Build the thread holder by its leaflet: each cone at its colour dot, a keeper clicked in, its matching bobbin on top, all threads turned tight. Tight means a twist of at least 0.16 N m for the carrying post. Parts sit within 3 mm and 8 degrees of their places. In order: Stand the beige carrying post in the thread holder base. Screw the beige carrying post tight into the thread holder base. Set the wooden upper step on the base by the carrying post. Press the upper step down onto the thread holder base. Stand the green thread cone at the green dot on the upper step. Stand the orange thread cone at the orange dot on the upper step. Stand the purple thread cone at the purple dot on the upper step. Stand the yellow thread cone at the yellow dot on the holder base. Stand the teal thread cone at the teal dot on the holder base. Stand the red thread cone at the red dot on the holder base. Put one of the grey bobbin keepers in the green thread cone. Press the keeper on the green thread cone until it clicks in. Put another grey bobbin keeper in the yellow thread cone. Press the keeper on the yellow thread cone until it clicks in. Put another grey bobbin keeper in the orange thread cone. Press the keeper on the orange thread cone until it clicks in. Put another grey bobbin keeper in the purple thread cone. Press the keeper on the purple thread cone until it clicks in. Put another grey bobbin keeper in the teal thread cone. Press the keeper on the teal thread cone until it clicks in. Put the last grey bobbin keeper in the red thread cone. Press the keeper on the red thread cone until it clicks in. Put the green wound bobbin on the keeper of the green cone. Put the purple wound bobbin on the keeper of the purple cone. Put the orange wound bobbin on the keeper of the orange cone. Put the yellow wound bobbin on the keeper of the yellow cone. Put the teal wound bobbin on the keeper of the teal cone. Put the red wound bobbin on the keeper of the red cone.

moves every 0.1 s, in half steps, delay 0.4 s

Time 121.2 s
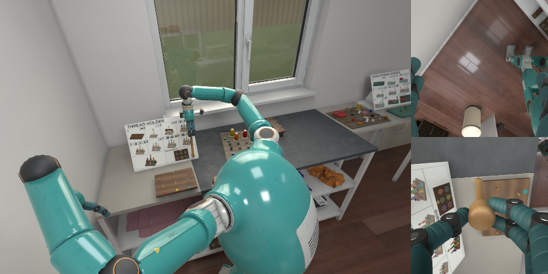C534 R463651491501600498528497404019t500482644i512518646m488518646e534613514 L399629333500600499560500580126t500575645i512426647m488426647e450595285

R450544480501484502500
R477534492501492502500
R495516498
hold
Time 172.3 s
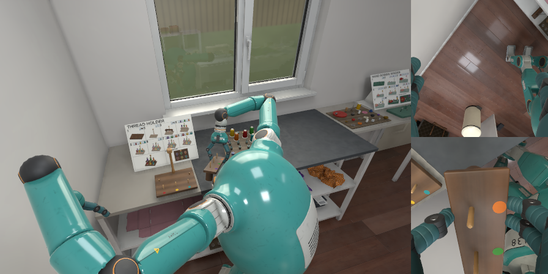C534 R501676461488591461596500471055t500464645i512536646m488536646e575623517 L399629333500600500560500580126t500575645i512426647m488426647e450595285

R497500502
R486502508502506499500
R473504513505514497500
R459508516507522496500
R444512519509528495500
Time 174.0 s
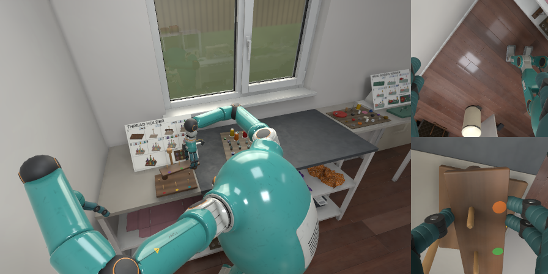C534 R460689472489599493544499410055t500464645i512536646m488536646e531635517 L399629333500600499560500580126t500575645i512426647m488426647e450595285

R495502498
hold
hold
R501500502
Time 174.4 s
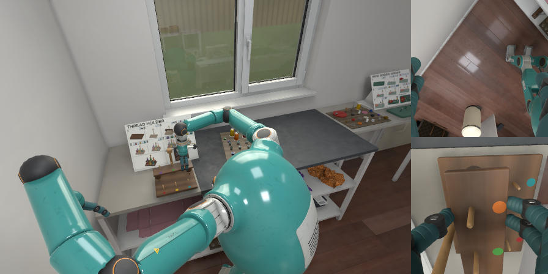C534 R452692472495600497525499403055t500464645i512536646m488536646e519637512 L399629333500600499560500580126t500575645i512426647m488426647e450595285

R504504503
R505508502
R504510500
R502510499
R500512500
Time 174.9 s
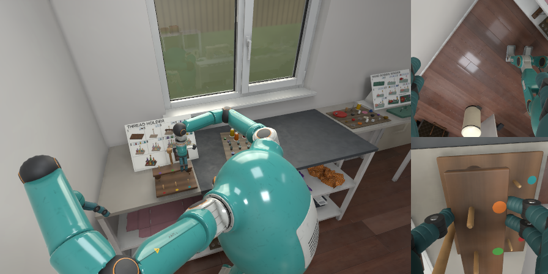C534 R452692471495600498524499403055t500464645i512536646m488536646e518637511 L399629333500600500560500580126t500575645i512426647m488426647e450595285

R498512501
R498510501
R500510500
R500510500
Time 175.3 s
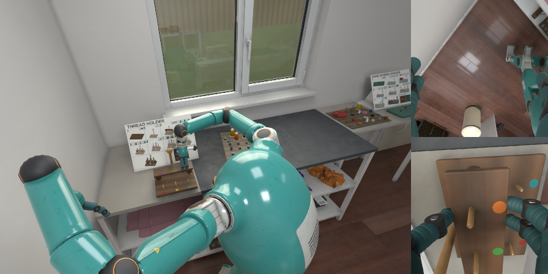C534 R452694472495600498524499403055t500464645i512536646m488536646e519638512 L399629333500600500560500580126t500575645i512426647m488426647e450595285

R500510500
R500512500
R500510500
R500508500
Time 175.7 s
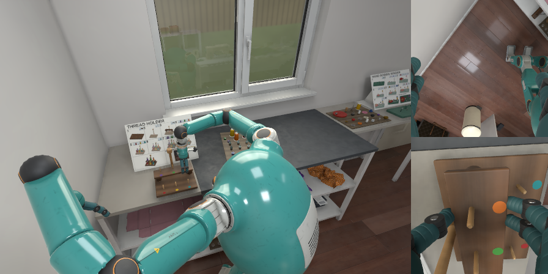C534 R452697472495600498524499403055t500464645i512536646m488536646e519640511 L399629333500600500560500580126t500575645i512426647m488426647e450595285

R500504500
R500502500
hold
hold
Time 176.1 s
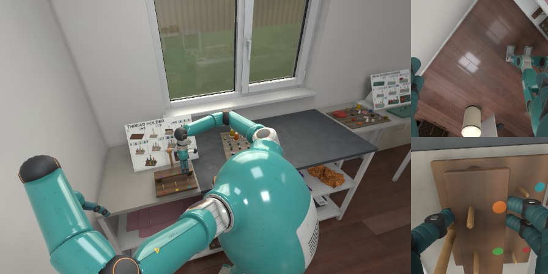C534 R452699472495600498524499403055t500464645i512536646m488536646e519641511 L399629333500600500560500580126t500575645i512426647m488426647e450595285

R500504500t500527492i500478495m500478495
Rt500507499i500495499m500495499
R500502500t500499500i500501500m500501500
R500498500t500498500i500502500m500502500
R500490500501500497500t500497500i500503500m500503500
R500480500502500495500t500497500i500503500m500503500
R498472501503500494500m500503500
R500470500503500494500
R500480500m500501500
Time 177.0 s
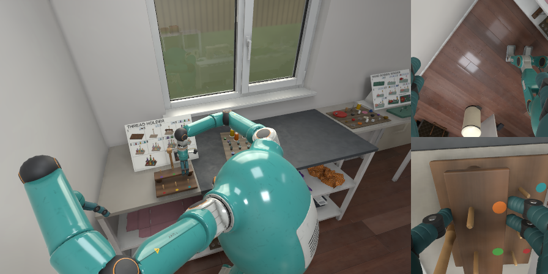C534 R452700472495600498524499403060t500461645i512538646m488538646e519641511 L399629333500600500560500580126t500575645i512426647m488426647e450595285

hold
hold
Rt500505500i500496500m500496500
Rt500512500i500488500m500488500
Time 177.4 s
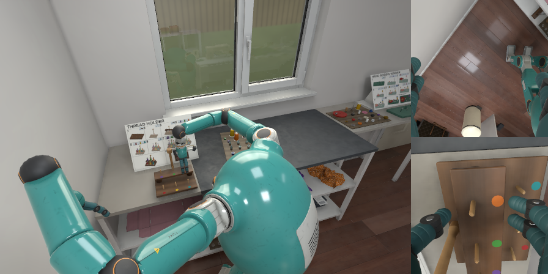C534 R452695472499600500524500403065t500458645i512541646m488541646e517638510 L399629333500600500560500580126t500575645i512426647m488426647e450595285

Rt500512500i500488500m500488500
Rt500512500i500488500m500488500
R500502500t500503500i500498500m500497500
Rt500515496i500488497m500488497
R500502500t500501500i500499500m500498500
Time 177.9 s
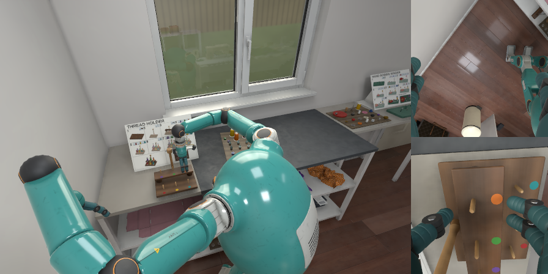C534 R452694472500600500524500403057t500463645i512537646m488537646e516638510 L399629333500600500560500580126t500575645i512426647m488426647e450595285

Rt500513497i500489498m500489498
R500502500t500496502i500501501m500501501
R500504500t500509498i500493499m500493499
R500506500t500494502i500504501m500503501
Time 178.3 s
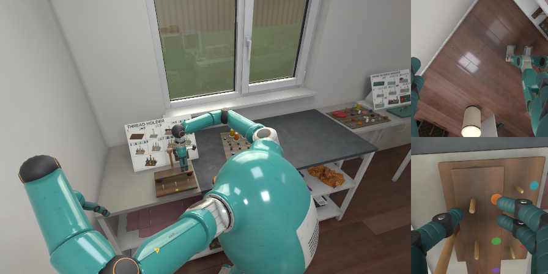C534 R452694472500600500524500403034t500475644i512526646m488526646e516638510 L399629333500600500560500580126t500575645i512426647m488426647e450595285

R500508500i500503501m500503501
R500510500t500493502
R500510500i500502501
R500512500
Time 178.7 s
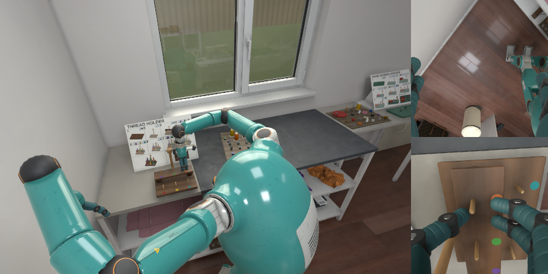C534 R452695472500600500524500403022t500481644i512520645m488520645e516638510 L399629333500600500560500580126t500575645i512426647m488426647e450595285

R500512500
R500516500
R498520501
R498526501t500499501i500501501m500501501
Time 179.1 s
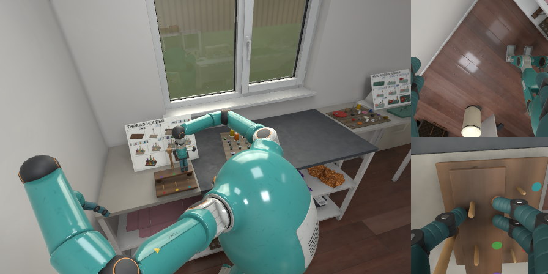C534 R452697472500600500524500403030t500476645i512523646m488523646e516639510 L399629333500600500560500580126t500575645i512426647m488426647e450595285

R498530501
R498502501i500501501
Rt500498501i500502501m500502501
hold
Ri500501500m500501500
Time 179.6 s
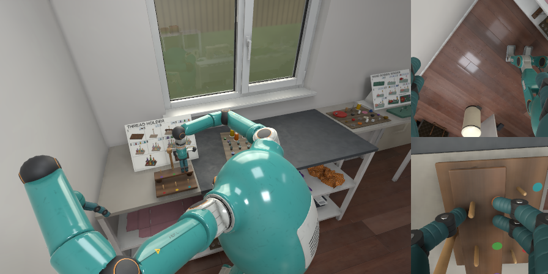C534 R452697472499600500524500403030t500476645i512523646m488523646e516640510 L399629333500600500560500580126t500575645i512426647m488426647e450595285

hold
hold
R501484502t500495501i500503501m500503501
R504466503t500490500i500508500m500508500
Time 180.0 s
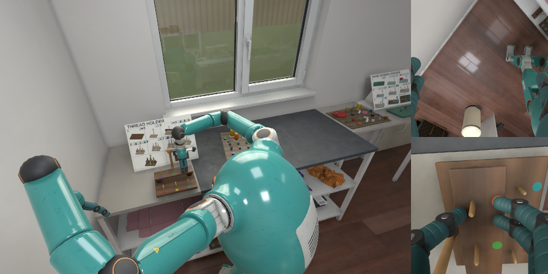C534 R452697472500600500524500403031t500476645i512524647m488524647e516640510 L399629333500600500560500580126t500575645i512426647m488426647e450595285

R513452511500504500500t500493500i500506500m500506500
R528452526500510500500t500497500
R556460551500520500500t500501500i500501500
R579472573499530498500
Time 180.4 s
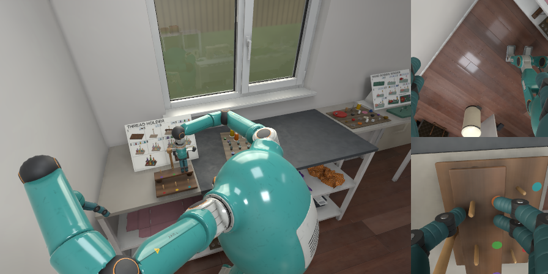C534 R452696472500600500524500403033t500474646i512524647m488524647e516639510 L399629333500600500560500580126t500575645i512426647m488426647e450595285

R593482586499538498500e616476536
R597488588500544500500e622472526
R596492586500548500500e625474515
R596496586499552498500e619476505
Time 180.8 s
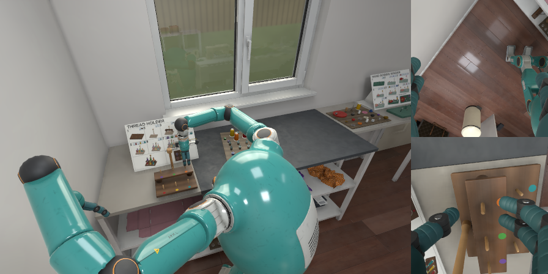C534 R459686478499600500517500401045t500468646i512530647m488530647e524634514 L399629333500600500560500580126t500575645i512426647m488426647e450595285

R597500588499558498500e618470494
R599502587499560498500
R597498588502562499500
R597502588501564497500 L500502500
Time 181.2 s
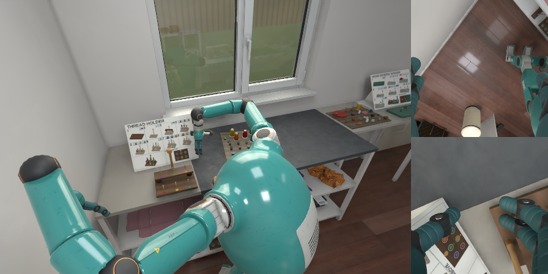C534 R477683494499600500489500401044t500469646i512530647m488530647e550629520 L399629333500600500560500580126t500575645i512426647m488426647e450595285

R597504588500566500500
R597504588500566500500
R597504588500566500500
R596506586500564500500
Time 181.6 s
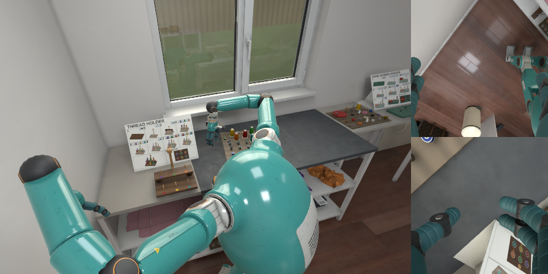C534 R500683515500600500444500417044t500469646i512530647m488530647e575622517 L399629333500600500560500580126t500575645i512426647m488426647e450595285

R597508588501562497500
R597508588501560497500
R597508588500558500500
R597510588500556500500
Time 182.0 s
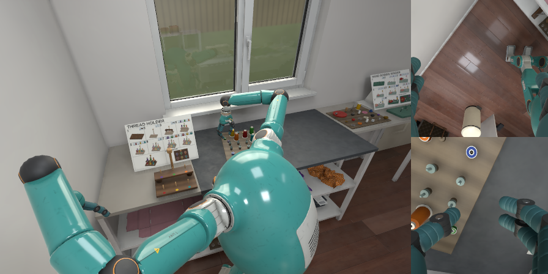C534 R521683534500600500411499454044t500469646i512530647m488530647e591615509 L399629333500600500560500580126t500575645i512426647m488426647e450595285

R596514586502550499500
R595516585502544499500
R594520583502538499500
R586526576502532499500
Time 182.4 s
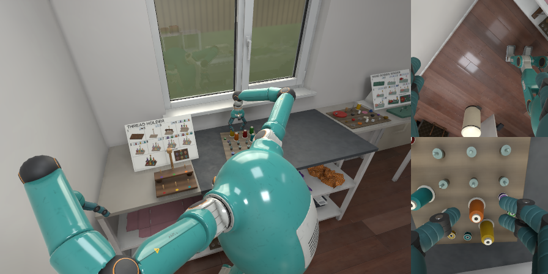C534 R542685553500600499400500499044t500469646i512530647m488530647e597611505 L399629333500600500560500580126t500575645i512426647m488426647e450595285

R563532556502522499500
R538532536502512499500
R518520515
R505506504
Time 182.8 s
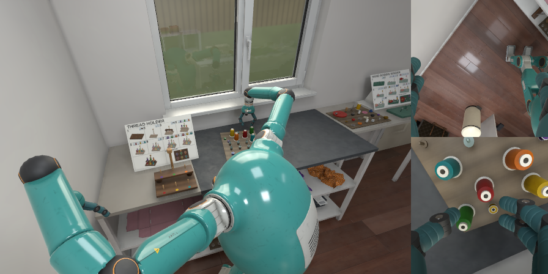C534 R563688572500600500405500532044t500469646i512530647m488530647e595614507 L399629333500600500560500580126t500575645i512426647m488426647e450595285

hold
hold
R497512499500502500500
R496526497
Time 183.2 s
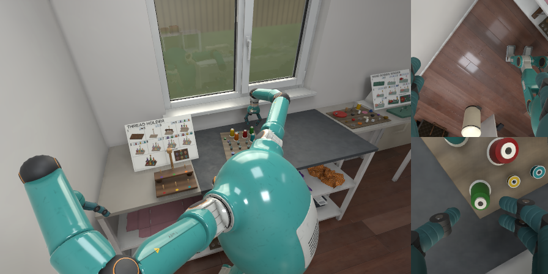C534 R573694580500600500410500543044t500469646i512530647m488530647e592619510 L399629333500600500560500580126t500575645i512426647m488426647e450595285

R497536495
R499538498
R500536500
R500528500
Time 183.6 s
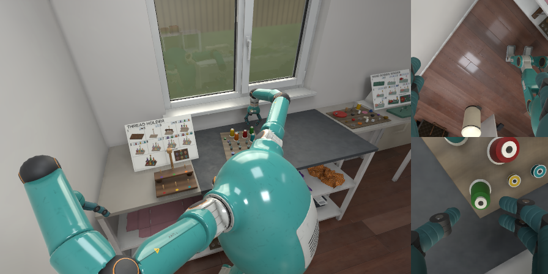C534 R573695580500600500410500543044t500469646i512530647m488530647e592619510 L399629333500600500560500580126t500575645i512426647m488426647e450595285

R500514500
hold
hold
Rt500505500i500496500m500495500
